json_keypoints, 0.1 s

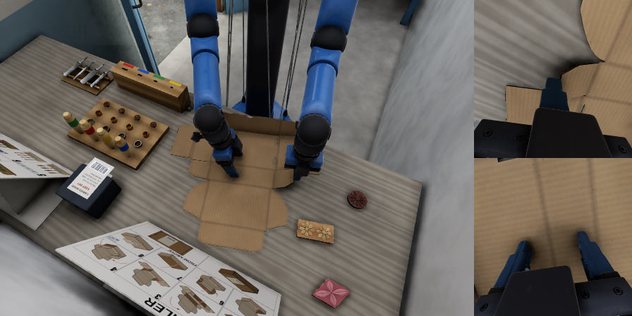R 541 -27 18, 0 30 -95, 100 0 0, 69. L 566 165 44, 0 1 -100, 0 -100 -1, 0. Base. Camera 960 52 770, -50 -9 -86, -16 99 -1
{"right": {"points": [541.1, -63.5, 132.7, 496.9, -27.4, 18.2, 585.6, -27.5, 18.3]}, "left": {"points": [565.5, 163.4, 163.7, 565.7, 154.8, 43.6, 565.7, 174.8, 43.8]}, "base": [0.0, 0.0, 0.000]}

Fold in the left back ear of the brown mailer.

{"right": {"points": [542.0, -63.6, 123.3, 497.0, -27.0, 9.1, 587.0, -26.9, 9.1]}, "left": {"points": [567.6, 150.4, 174.4, 567.4, 140.3, 54.4, 567.5, 160.3, 54.4]}, "base": [-0.1, 0.0, 0.001]}
